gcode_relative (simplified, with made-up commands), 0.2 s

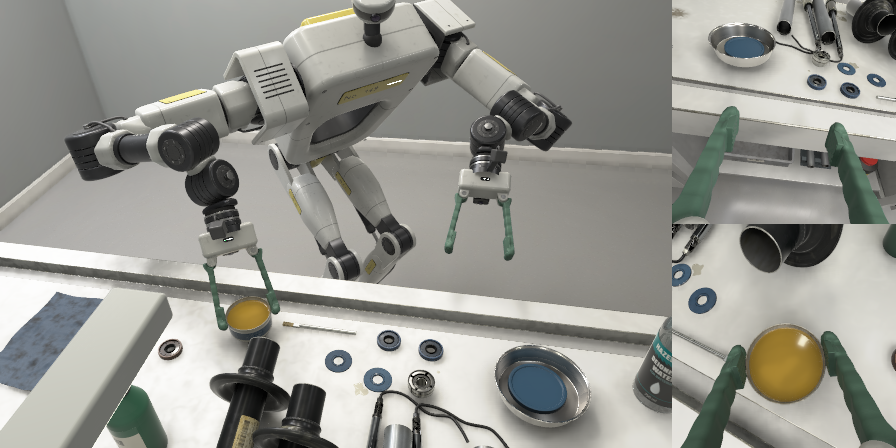R 559 -567 892, 64 -14 -75, -22 -98 -1, 81. L 705 -137 929, 59 -63 -50, -72 -69 1, 96. Camera 1191 -752 1572, -68 41 -61, 55 83 -5

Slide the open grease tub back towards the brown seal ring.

T1 G91 G1 X-7.4 Y-13.7 Z-9.4 A-0.2 B0.3 C-1.6 S68.5
T2 G91 G1 X0.0 Y-0.1 Z0.0
